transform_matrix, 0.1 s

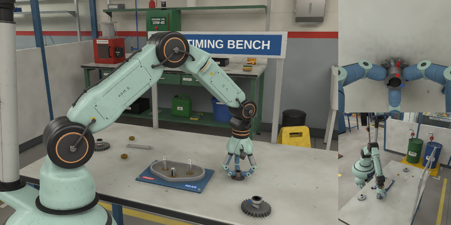R 489 -258 16, -1 1 -100, -2 100 1, 26, tips 0 -21 132, 18 11 132, -18 11 132. Base. Camera -507 -695 581, 77 57 -29, 59 -80 -2
matrix: -1.000 -0.020 -0.008 0.489 -0.020 1.000 0.012 -0.258 0.008 0.012 -1.000 0.016; gripper: 0.026; thumb: 0.000 -0.021 0.132; index: 0.018 0.011 0.132; middle: -0.018 0.011 0.132
base: 0.000 0.000 0.000

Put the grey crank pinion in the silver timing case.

gripper: 0.008; thumb: 0.000 -0.014 0.127; index: 0.008 0.005 0.124; middle: -0.008 0.005 0.124
